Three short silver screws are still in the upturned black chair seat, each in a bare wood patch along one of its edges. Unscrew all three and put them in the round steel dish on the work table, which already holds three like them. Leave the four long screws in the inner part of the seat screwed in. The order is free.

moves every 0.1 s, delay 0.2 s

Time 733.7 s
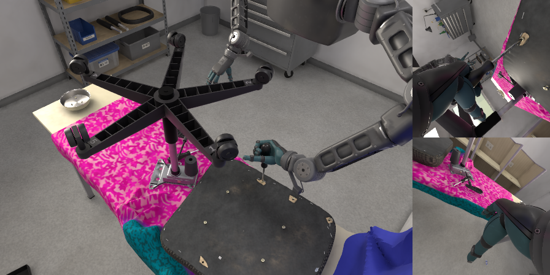C545 R517718560499600500420499440096t515488623i521606624m504606625r487607622e539616649 L537696432404521519476477406017t497500623i519469585m505467583r491470578e629605392

Li500500496m500502492r501502492
Li500499496m500501493r500501494
Li500499497m500499496r500500494
Li500499497m500498497r500500494
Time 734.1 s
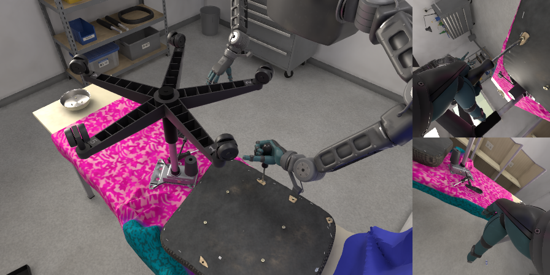C545 R517718560499600500420500440096t515488623i521606624m504606625r487607622e539616649 L537696432404521519476477406017t497500623i519469581m505468576r491471571e629605392

Li500499497m501498497r500500494
Li500499497m501498497
Li500499497m501498496
Li500499497
Li500499497r500499496
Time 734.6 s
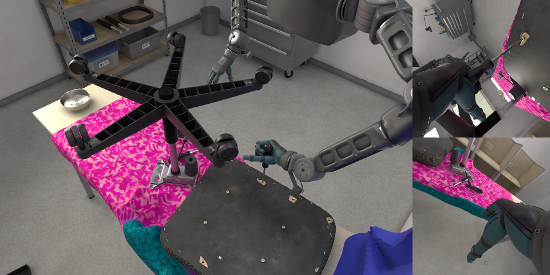C545 R517718560499600500420500440096t515488623i521606624m504606625r487607622e539616649 L537696432404521519476477406018t497500623i519467575m506467571r491472567e629605392

hold
L499500499500497500500
L499500494500485501500
L500501488501472501500
L503501486501468500500
L504501487500470500500
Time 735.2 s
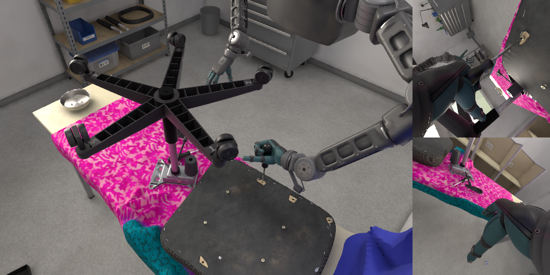C545 R517718560499600500420499440096t515488623i521606624m504606625r487607622e539616649 L536696430403520511485477404019t497500623i519466573m506466571r491472567e632606393

L504501489499472500500
L506501490500474501500
L506501490500475501500e518515511
L507501490499473501500e514518512
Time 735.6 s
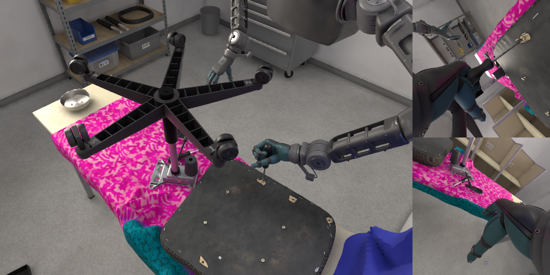C545 R517718560499600500420500440096t515488623i521606624m504606625r487607622e539616649 L537696423408521468527478406019t497500623i519466573m506466571r491472567e646611397

L509502491499469501500e507520510
L511502490500466501500
L513502491499464500500
L515502492499463500500
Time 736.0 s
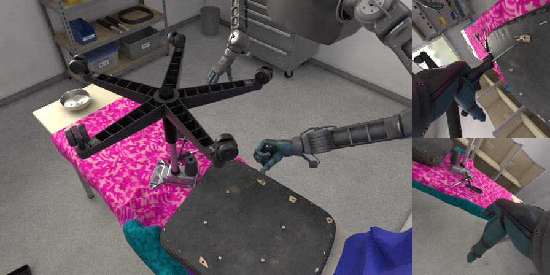C545 R517718560499600500420500440096t515488623i521606624m504606625r487607622e539616648 L541696418427521435561478424019t497500623i519466573m506466571r491471567e652618402

L516502495499462500500
L516502497499462500500
L516502500498462500500
L516502502498461500500e471540521
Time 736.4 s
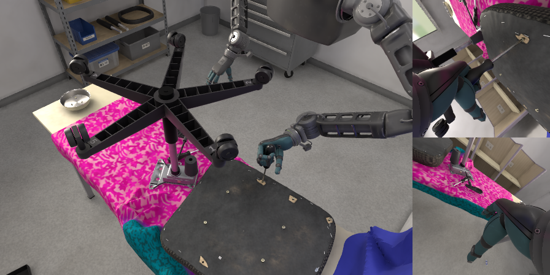C545 R517718560499600500420500440096t515488623i521606624m504606625r487607622e539616648 L549696413470522407591478465019t497500623i519466573m506466571r491471567e648629405

L516502504498461501500e469538523
L514502505497466500500
L509502504498480500500
hold
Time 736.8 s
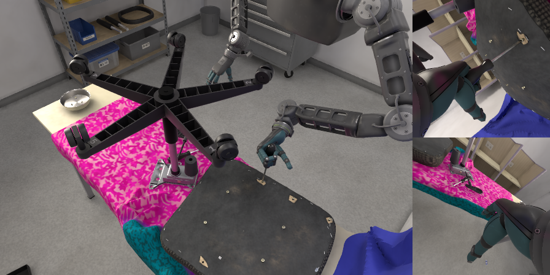C545 R517718560499600500420499440096t515488623i521606624m504606625r487607622e539616648 L557696412523523405596477517019t497500623i519466573m506466571r491472567e637644413

hold
hold
Li500501504m500500506r500500506
Lm500498508r500499508
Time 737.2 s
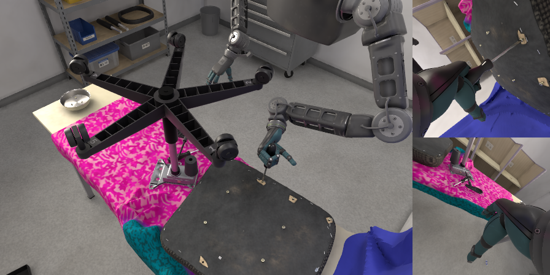C545 R517718560499600500420499440096t515488623i521606624m504606625r487607622e539616648 L561696413538523411591477533019t497500623i519466573m506466571r491471567e634649416

Li501500504r500499508
Li500501503m500499506r500498508
Li500501503m500502503r500500504
L499499500r500501503
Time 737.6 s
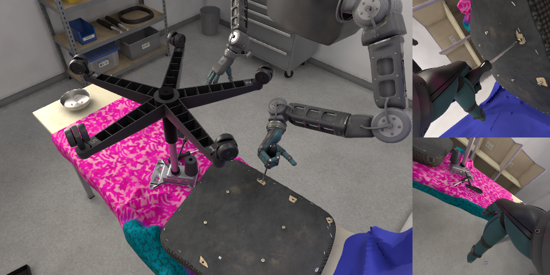C545 R517718560499600500420500440096t515488623i521606624m504606625r487607622e539616648 L561697414539522411591477534019t497500623i520467577m506465578r491471574e634649417

L500499500499500500500i500501503m500502501r500501500
Li500501503
L499500500i500501503r500499499
Li500501503
Li500500503
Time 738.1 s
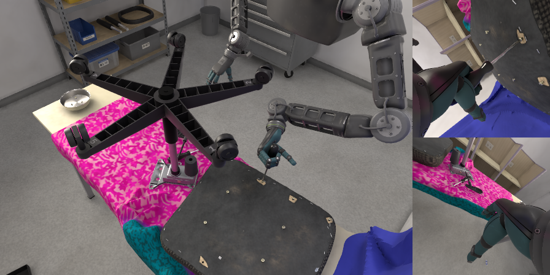C545 R517718560499600500420500440096t515488623i521606624m504606625r487607622e539616648 L561697414539521410591477534017t497500623i520468581m506467582r491471578e634649417

Lr500499500
L499500500500503500500
L494500498500517500500m500499500
L488500495500532500500
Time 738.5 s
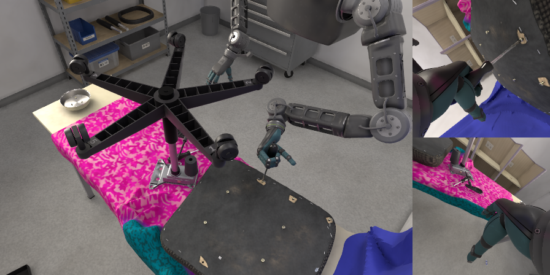C545 R517718560499600500420500440096t515488623i521606624m504606625r487607622e539616648 L560697414538521410591478534017t497500623i520469585m506467582r491470578e633649417

L485499495500540499500
L482499498500542499500
L482500503500543500500
L483500505501543500500e520458483
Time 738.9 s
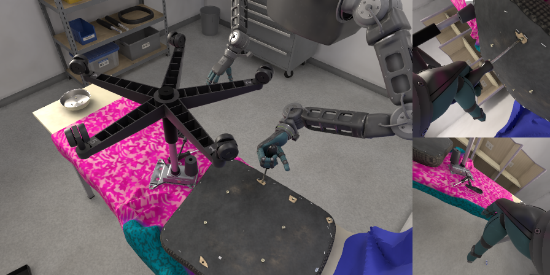C545 R517718560499600500420500440096t515488623i521606624m504606625r487607622e539616648 L553696412494520402597477490018t497500623i520469585m506466582r491470578e641639410

L484500508501543500500e516461486
L485499509501542500500
L489500510500536499500
L493501509500530499500e498482492
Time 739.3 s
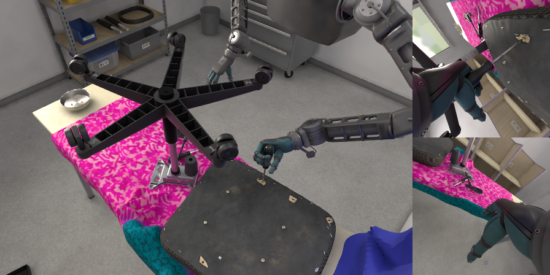C545 R517718560499600500420499440096t515488623i521606624m504606625r487607622e539616649 L543696416438520424573478435018t497500623i520469585m506466582r491470578e650622403

L493500509500527499500e489484490
L494499508500526500500e484484489
L495500509500526500500e479484488
L496500511500526500500
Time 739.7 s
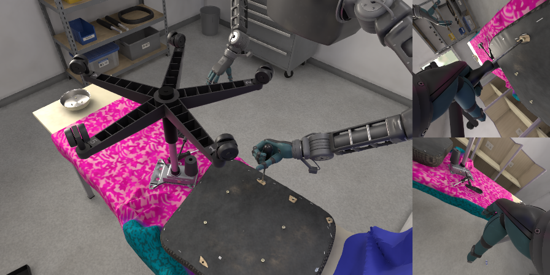C545 R517718560499600500420499440096t515488623i521606624m504606625r487607622e539616649 L539696421412520458538477410018t497500623i520469585m506466582r491470578e650614400

L495499513500530500500
L497500517500536499500
L499500514500531499500e458486490
L500500507500517499500e475492495
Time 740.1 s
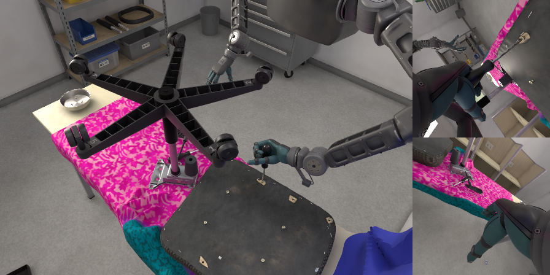C545 R517718560499600500420500440096t515488623i521606624m504606625r487607622e539616648 L537696428402519498498477403018t497500623i520469585m506466582r491470578e640608395

hold
hold
hold
hold
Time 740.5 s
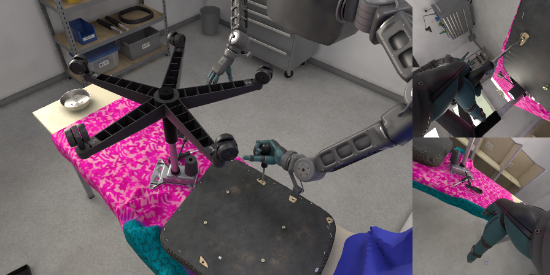C545 R517718560499600500420500440096t515488623i521606624m504606625r487607622e539616649 L537696432404521519476477406018t497500623i520469585m506466582r491470578e629605392

hold
Li499500496m500502492r500502492
hold
Li500500496m500502493r500502492
Li500500496m500499495r500500494
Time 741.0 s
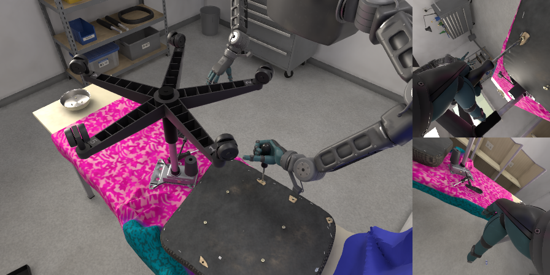C545 R517718560499600500420500440096t515488623i521606624m504606625r487607622e539616649 L537696432404521519476477406017t497500623i519469583m506467578r491471574e629605392

Lr501500494
Li500499497m499498497r501500494
Li500499497m499498497r501499495
Li500499497m499498496
